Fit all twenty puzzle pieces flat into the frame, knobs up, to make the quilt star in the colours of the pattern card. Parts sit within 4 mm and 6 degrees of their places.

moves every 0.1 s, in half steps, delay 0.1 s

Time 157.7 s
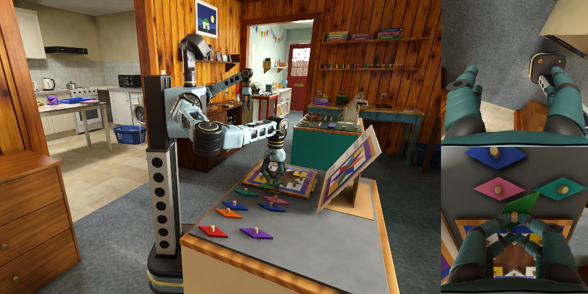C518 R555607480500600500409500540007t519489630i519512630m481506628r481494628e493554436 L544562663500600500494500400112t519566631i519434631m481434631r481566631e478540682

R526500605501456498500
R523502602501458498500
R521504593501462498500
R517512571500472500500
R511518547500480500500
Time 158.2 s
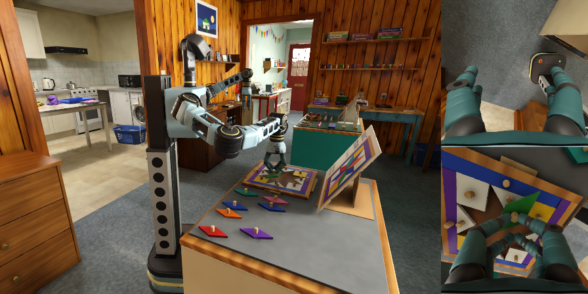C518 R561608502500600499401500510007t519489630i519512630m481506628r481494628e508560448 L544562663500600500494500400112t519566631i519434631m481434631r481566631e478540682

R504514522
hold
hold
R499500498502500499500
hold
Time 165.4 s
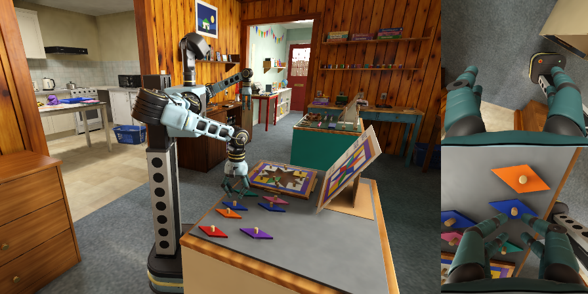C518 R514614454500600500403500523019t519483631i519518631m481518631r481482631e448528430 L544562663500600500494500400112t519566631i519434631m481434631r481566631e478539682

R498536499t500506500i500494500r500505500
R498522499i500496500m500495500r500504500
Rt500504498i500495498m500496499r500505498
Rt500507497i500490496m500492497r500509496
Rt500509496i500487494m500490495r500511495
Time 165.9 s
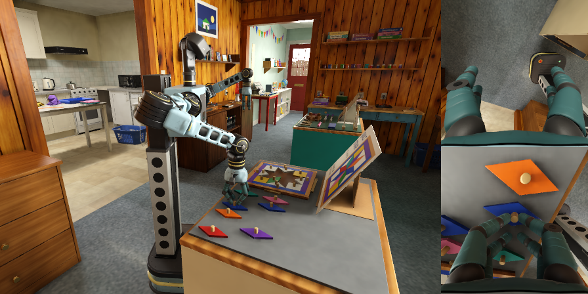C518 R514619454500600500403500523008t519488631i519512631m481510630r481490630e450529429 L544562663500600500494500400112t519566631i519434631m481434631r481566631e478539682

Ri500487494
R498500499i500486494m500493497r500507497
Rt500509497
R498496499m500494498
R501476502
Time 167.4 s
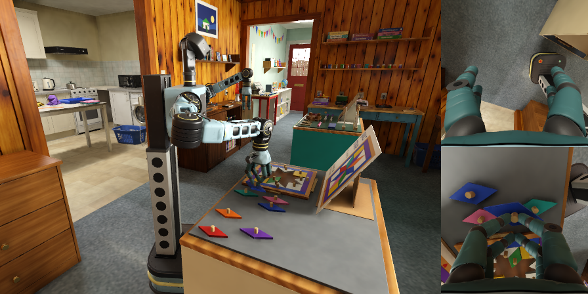C518 R541607472499600500426499567007t519489631i519512631m481507629r481494628e478548430 L544562663500600500494500400112t519566631i519434631m481434631r481566631e478539682

R575498557501544498500
R576498555499542498500
R576500555499542498500
R576500555499544498500
R574500555501544498500
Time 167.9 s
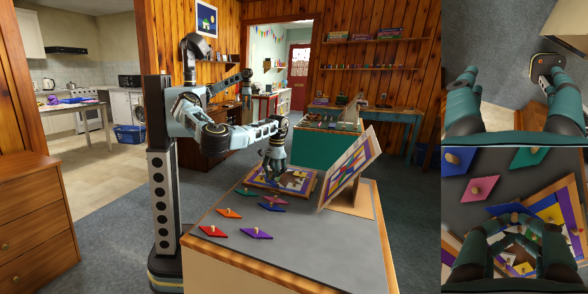C518 R560607485499600500454500589007t519489631i519512631m481507629r481494628e498557440 L544562663500600500494500400112t519566631i519434631m481434631r481566631e478539682

R572502552501542498500
R569504549501540498500
R553512538501532498500
R536518527499522498500
R518516511499512496500
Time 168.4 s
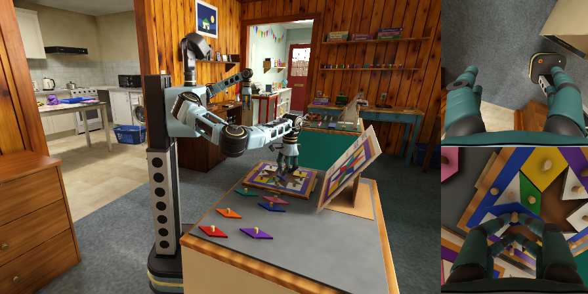C518 R574609495499600500480500598007t519489631i519512631m481507629r481494628e511560452 L544562663500600500494500400112t519566631i519434631m481434631r481566631e477539682

hold
R501502498
hold
hold
hold
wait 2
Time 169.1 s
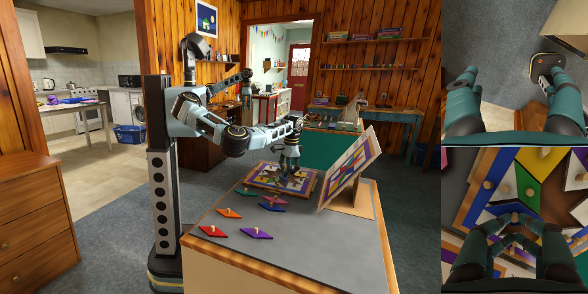C518 R575610495501600500482500598007t519489631i519512631m481507629r481494628e511561453 L544562663500600500494500400112t519566631i519434631m481434631r481566631e477539682

R498512499500506500500
R498524499498510499500
R498528499498510499500
R498522499
R499516498
R499514498
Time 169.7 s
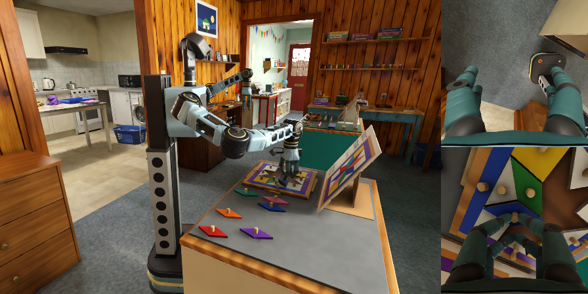C518 R575615496500600499488501599007t519489631i519512631m481507629r481494628e511562454 L544562663500600500494500400112t519566631i519434631m481434631r481566631e477539682

R499510498
R498508499
R498506499
Rt500506497i500490496m500496498r500504498
R497502497t500502499i500496499m500499499r500501499
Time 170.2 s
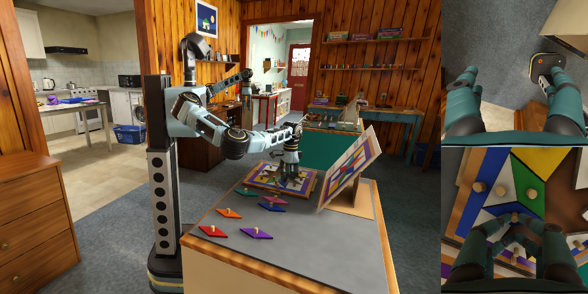C518 R575617496501600499488501599007t519489631i519512631m481507629r481494628e511563454 L544562663500600500494500400112t519566631i519434631m481434631r481566631e477539682

Rt500499500i500501500m500501500r500499500
Rt500497500i500503500m500503500r500497500
Rt500495500i500505500m500505500r500495500
Rt500493500i500506500m500507502r500492502
Rt500495500i500504500m500507502r500492502
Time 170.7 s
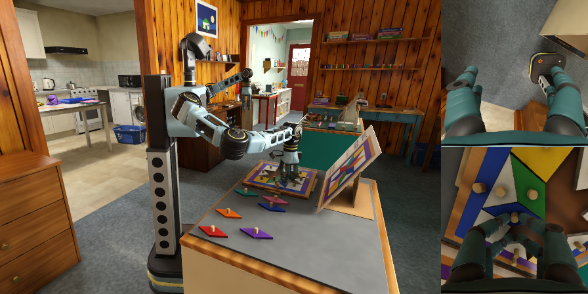C518 R575617495501600499488501599015t519485631i519516631m481510629r481491628e511563454 L544562663500600500494500400112t519566631i519434631m481434631r481566631e477539682

Rt500498500m500506502r500493502
Rm500504501
Rr500497501
Rm500502500
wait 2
R492474491r500499500
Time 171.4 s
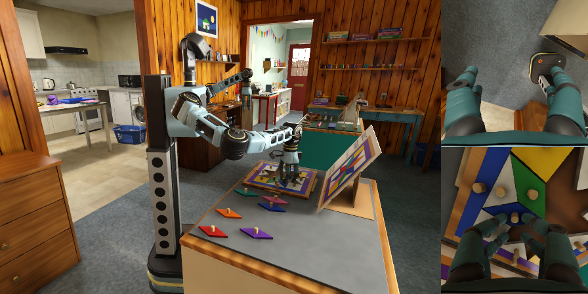C518 R575617495501600499488501599021t519481631i519519631m481518631r481482631e511563454 L544562663500600500494500400112t519566631i519434631m481434631r481566631e477539682

R481452480500502500500
R458450452500506500500
R432466424500512500500
R417482405500514500500
R411492397501514502500
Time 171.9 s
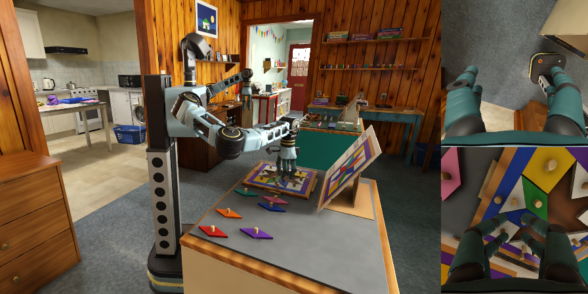C518 R567609486502600499492501600021t519481631i519519631m481518631r481482631e500559442 L544562663500600500494500400112t519566631i519434631m481434631r481566631e477539682

R409498397501514502500
R411500397501516502500
R409500397501516502500
R409500397501516502500
R409500397499514502500
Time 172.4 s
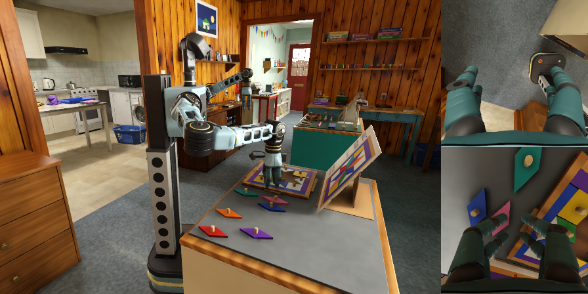C518 R546609463501600499504500600021t519481631i519519631m481518631r481482631e474547429 L544562663500600500494500400112t519566631i519434631m481434631r481566631e478539682

R409500397499516502500e396420485
R409498397501516502500e402426499
R410498399501516502500e408430509
R410498399501514502500
R408500399499514502500
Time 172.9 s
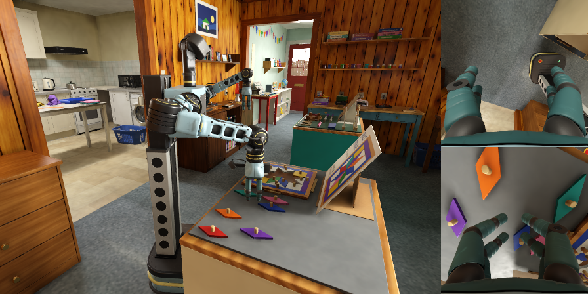C518 R526609440501600500516500599021t519481631i519519631m481518631r481481631e451529429 L544562663500600500494500400112t519566631i519434631m481434631r481566631e478539682

R410500399500516500500
R412500402500516500500
R418502408499514502500
R426504418499512502500
R440506435499510502500
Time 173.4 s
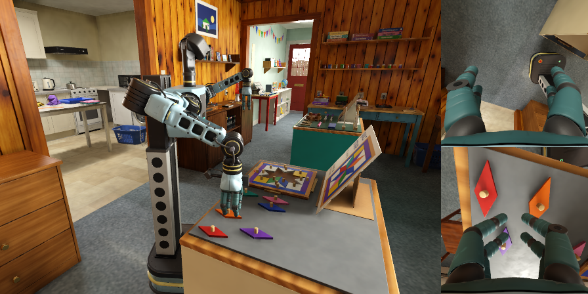C518 R506609418500600501528499596021t519481631i519519631m481518631r481481631e439519435 L544562663500600500494500400112t519566631i519434631m481434631r481566631e478539682

R456508452
R475508472498504499500
R489504488
hold
hold
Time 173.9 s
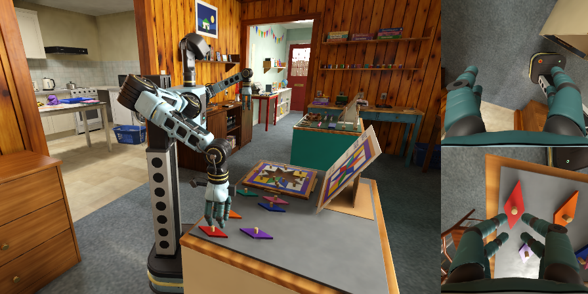C518 R498611410501600500532500595021t519481631i519519631m481518631r481482631e436518436 L544562663500600500494500400112t519566631i519434631m481434631r481566631e478539682

hold
hold
hold
R499500502
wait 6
R498518499
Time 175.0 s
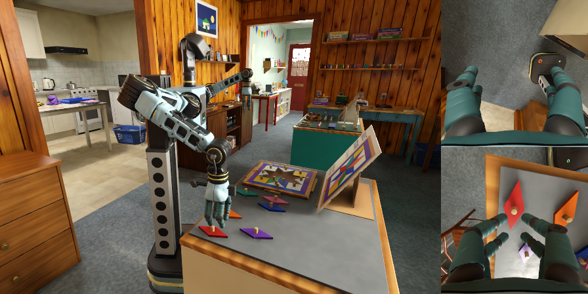C518 R498611410500600500532500595021t519481631i519519631m481518631r481481631e436518436 L544562663500600500494500400112t519566631i519434631m481434631r481566631e478539682

R498534501499500502500t500505500i500494500m500496500r500505500
R498542501
R498536499t500505500m500496500
R498522499t500504500i500496500m500496500r500505500
Rt500501500i500498499m500499500r500501500
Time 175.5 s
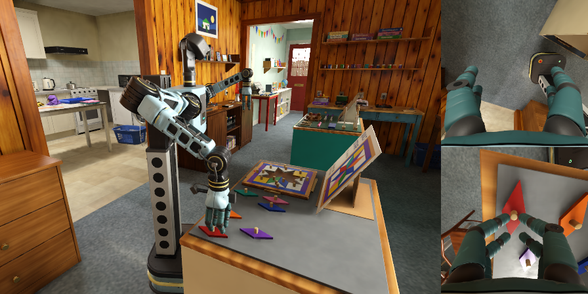C518 R498618410499600500532500595011t519487631i519514631m481515631r481486631e440521434 L544562663500600500494500400112t519566631i519434631m481434631r481566631e478539682

R498500501t500504498i500493497m500495498r500506498
Rt500506497i500488495m500491496r500509496
Rt500508496i500487494m500489495r500511495
R498500499t500507497i500488495
Rt500508497i500487495
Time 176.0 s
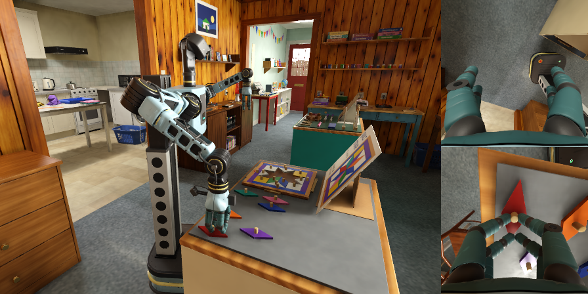C518 R498619411499600500532500595007t519488630i519511630m481507628r481494628e440521434 L544562663500600500494500400112t519566631i519434631m481434631r481566631e478539682

R500496500m500495498
R501476502
R505454510500502500500
R523442536500512500500
R543444567500520500500e497496503
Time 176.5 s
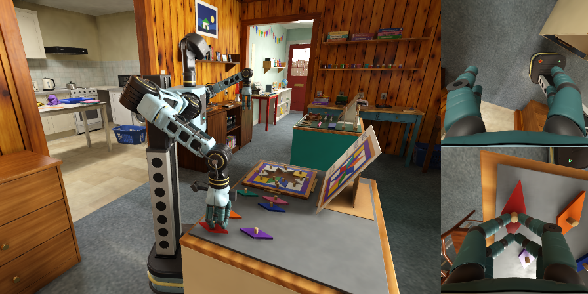C518 R500612413500600500534501594007t519488630i519511631m481507628r481494628e438519435 L544562663500600500494500400112t519566631i519434631m481434631r481566631e478539682

R559460590500528500500
R569480601502532501500
R573492606502534499500
R573498608502534499500
R573500608501532498500
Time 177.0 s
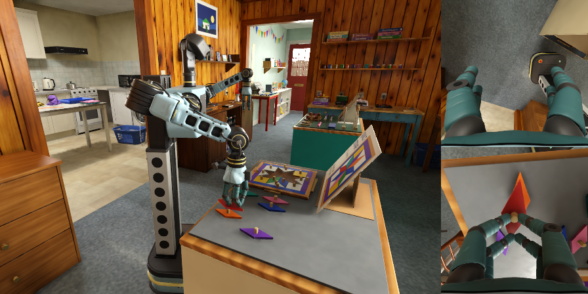C518 R516607435499600500556501583007t519488630i519511631m481507628r481494628e445523432 L544562663500600500494500400112t519566631i519434631m481434631r481566631e478540682

R571500608501534498500
R571500608501534498500
R571498608502534499500
R571498608502534499500
R571498608501534498500
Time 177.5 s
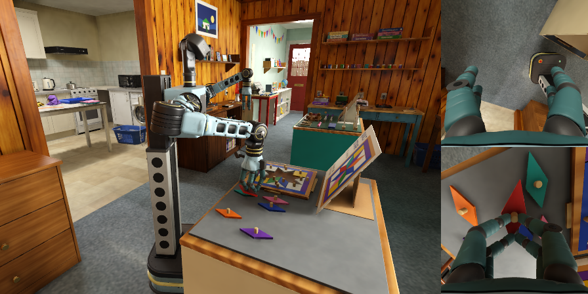C518 R533607459499600500576501565007t519488630i519511631m481507628r481494628e465540427 L544562663500600500494500400112t519566631i519434631m481434631r481566631e478540682

R572500610501534498500
R572500610501534498500e616578540
R570500610501534498500
R568498609501532498500
R568498609501532498500
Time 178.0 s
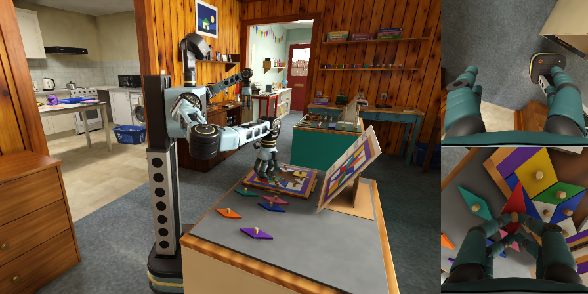C518 R551607484499600500591501542007t519488630i519511631m481507628r481494628e491558436 L544562663500600500494500400112t519566631i519434631m481434631r481566631e478540682

R568498609501532498500
R568500609501534498500
R567500607501534498500
R561502599501530498500
R554504586501526496500
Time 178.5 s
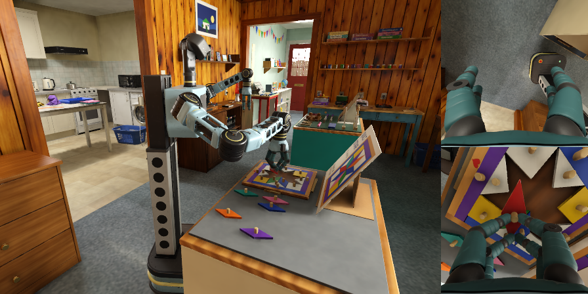C518 R567607509499600500598501518007t519489630i519511631m481507628r481494628e513565457 L544562663500600500494500400112t519566631i519434631m481434631r481566631e478540682

R540512564501520496500
R526518541501514496500
R513516518
R505508506501502498500
hold
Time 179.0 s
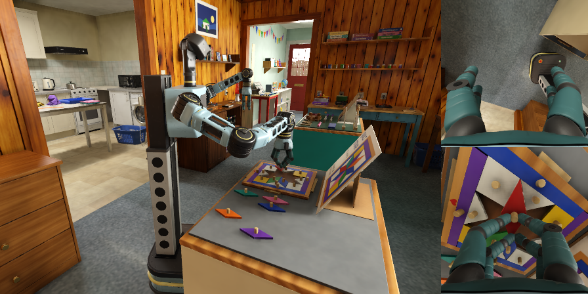C518 R573610518500600500600500508007t519489630i519511631m481507628r481494628e519566466 L544562663500600500494500400112t519566631i519434631m481434631r481566631e478540682

hold
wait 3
R497500495
hold
hold
hold
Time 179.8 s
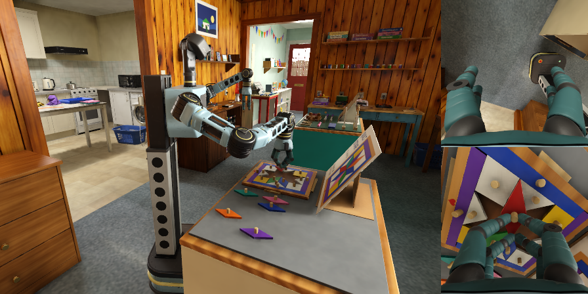C518 R573610518500600500600500508007t519489630i519511631m481507628r481494628e518566466 L544562663500600500494500400112t519566631i519434631m481434631r481566631e478540682

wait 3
R497514497500502494500
R497528495501502490500
R497530495
R499522498502500494500
R499516498
R498514499
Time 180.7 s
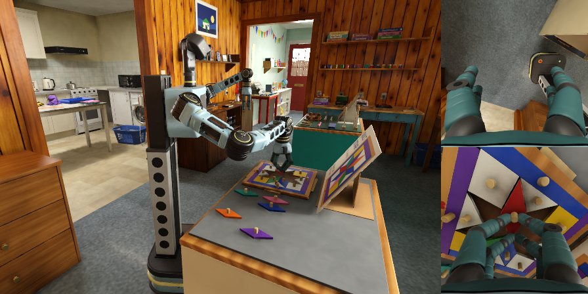C518 R573615518505600500600495507007t519489630i519511631m481507628r481494628e516569464 L544562663500600500494500400112t519566631i519434631m481434631r481566631e478540682

R498510499
R498506499
R498504499
hold
R498502499
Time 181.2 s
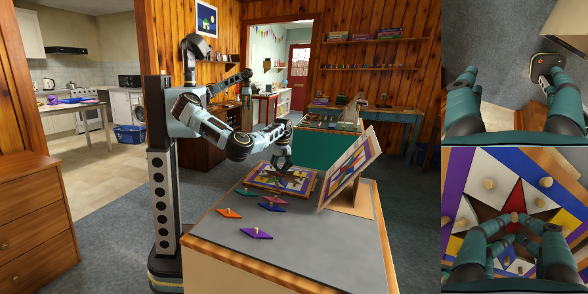C518 R573617518505600500600495507007t519489630i519511631m481507628r481494628e516569464 L544562663500600500494500400112t519566631i519434631m481434631r481566631e478540682

Rt500505499i500490496m500496499r500504499e504496501
Rt500502500i500497499m500499500r500501500
Rt500499500i500501500m500501500r500499500
Rt500497500i500503500m500503500r500497500
Rt500496500i500504500m500504500r500496500
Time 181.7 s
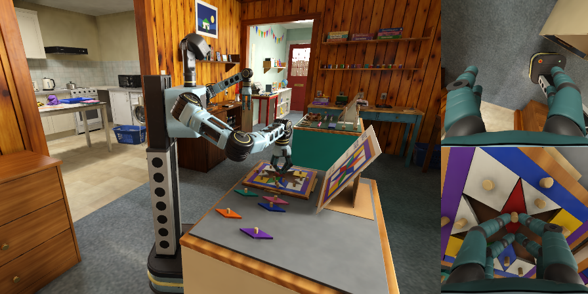C518 R573617518505600500600495507010t519487631i519513631m481508628r481493628e516569464 L544562663500600500494500400112t519566631i519434631m481434631r481566631e478540682

hold
Rt500498500i500504500m500504501r500495501
Rt500498500m500504501r500495501
hold
hold
